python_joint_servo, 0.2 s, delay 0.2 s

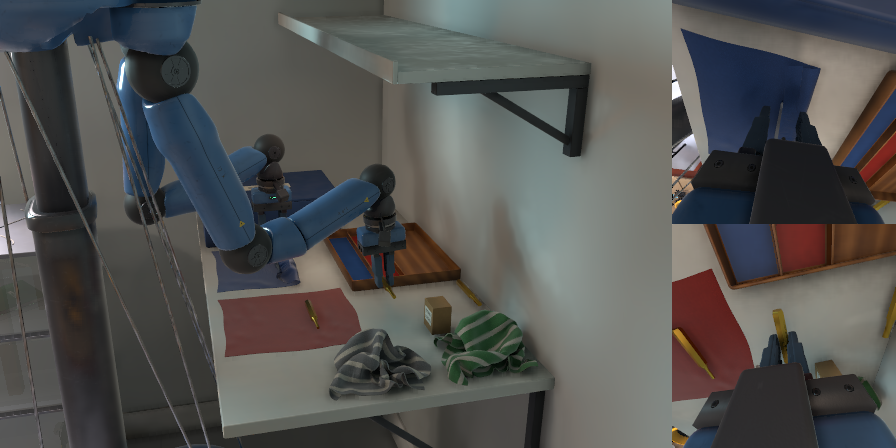R joints -18 15 94 -2 -105 -68, 515 -81 61, 8 -1 -100, 99 -7 8, 14. L joints 8 -12 126 0 -114 77, 342 254 62, 0 0 -100, 100 -8 0, 39. Torso joints 692. Base. Camera 9 -1374 709, 28 90 -35, 95 -30 -1
right.servo_j([-0.318, 0.256, 1.649, -0.037, -1.837, -1.188])
right.gripper.move(0.014)
left.servo_j([0.144, -0.214, 2.193, -0.001, -1.982, 1.348])
left.gripper.move(0.039)
torso.move(0.692)
base.move(0.000, 0.000, 0.000)

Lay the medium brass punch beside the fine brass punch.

right.servo_j([-0.408, 0.023, 1.929, -0.042, -1.892, -1.103])
right.gripper.move(0.008)
